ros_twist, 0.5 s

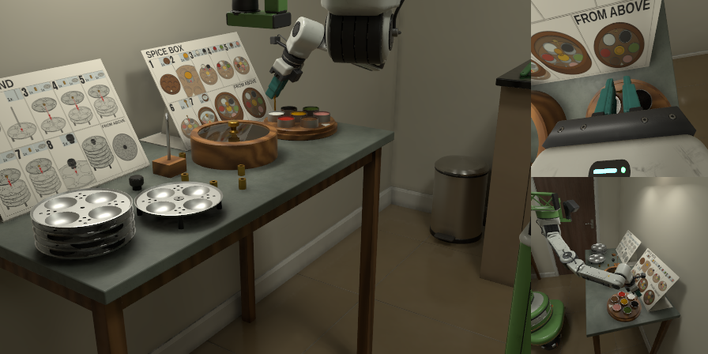R 880 -503 104, 54 0 -84, 0 -100 0, 16. Base. Camera -216 1054 546, 55 -76 -35, -81 -58 -2

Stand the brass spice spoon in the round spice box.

twist: {linear: {x: 0.001, y: 0.000, z: -0.025}, angular: {x: 0.00, y: 0.00, z: 0.00}}
gripper: {position: 0.009}
cmd_vel: {linear: {x: 0.000, y: 0.000}, angular: {z: 0.000}}
